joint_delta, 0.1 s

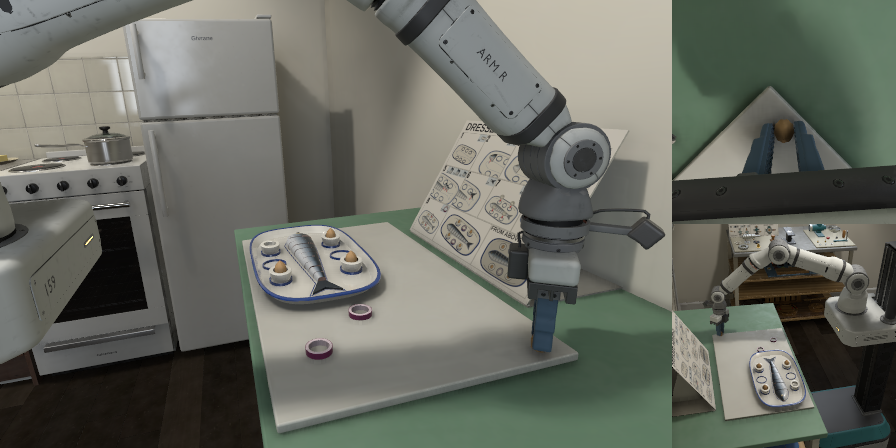R joints 13 66 69 0 45 27, 716 -150 36, 1 0 -100, -64 -77 -1, 21. Torso joints 590. Camera 350 -506 327, 27 92 -29, 95 -29 -4

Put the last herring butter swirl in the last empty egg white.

R499476511500512501499
